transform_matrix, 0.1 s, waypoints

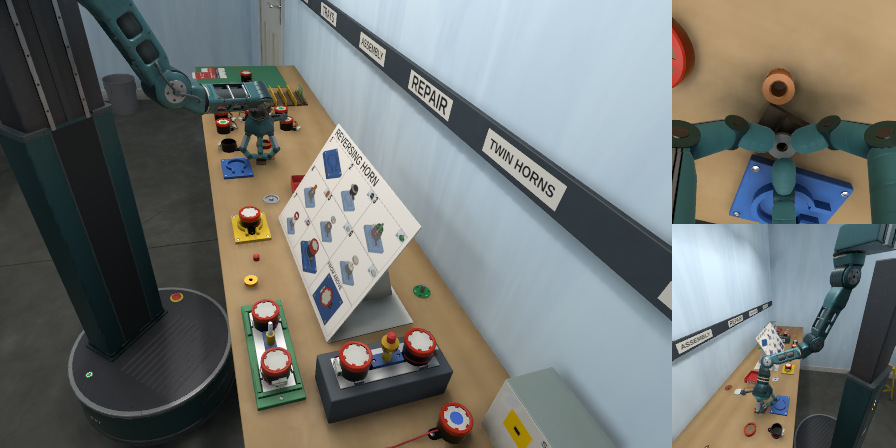R 170 425 16, 0 0 -100, 58 -82 0, 18, tips 0 -17 136, 13 8 135, -17 10 136. Base. Camera 885 -568 685, -31 73 -60, 89 45 8
matrix: 0.816 0.578 0.000 0.170 0.578 -0.816 0.001 0.425 0.000 -0.001 -1.000 0.016; gripper: 0.018; thumb: 0.000 -0.017 0.136; index: 0.013 0.008 0.135; middle: -0.017 0.010 0.136
base: 0.000 0.000 0.000

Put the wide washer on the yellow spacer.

matrix: 0.844 0.534 0.046 0.179 0.526 -0.842 0.122 0.407 0.104 -0.079 -0.991 0.066; gripper: 0.014; thumb: 0.000 -0.016 0.135; index: 0.011 0.007 0.134; middle: -0.015 0.008 0.135
